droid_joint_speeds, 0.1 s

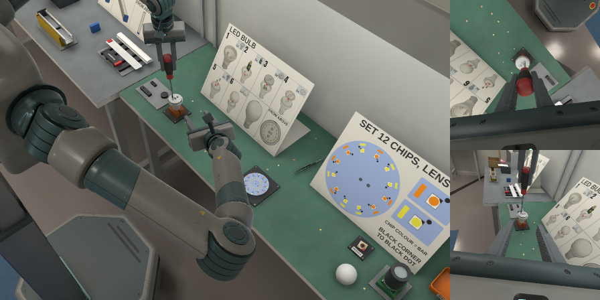R joints 47 72 -77 123 -57 17 -65, 494 -177 229, 31 86 -41, 94 -34 0, 52. L joints 94 23 -102 105 -89 80 -44, 563 55 246, 0 1 -100, -81 58 0, 29. Torso joints 791. Base. Camera -62 -924 1277, 41 45 -79, 74 -67 0

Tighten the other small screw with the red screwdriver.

[-0.06, -0.02, 0.02, -0.03, 0.03, -0.01, -0.07, 0.60, -0.01, -0.01, -0.03, -0.04, 0.02, -0.02, 2.11, 1.00, 0.020, 0.000, 0.000, 0.00]
